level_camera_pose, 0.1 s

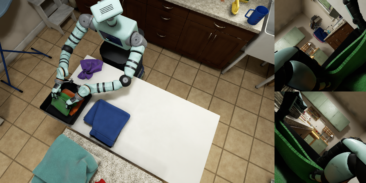R -600 1123 397, -17 84 -52, -33 -55 -77, 1, tips 13 29 105, 18 43 106, 3 42 107. L -501 1122 325, -44 83 -33, 61 55 57, 0, tips 13 -30 105, 18 -42 106, 3 -41 106. Base. Camera 2014, 1 93 37, 100 -1 0
R350781349483584448467445423001t500500500i500500500m500500500 L375781331456583467561555557000t500500500i500500500m500500500 B500500500

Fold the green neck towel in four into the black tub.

R350781349483584448467445423000t506540475i496472483m502483489 L374781331t505461476i495528483m502515490
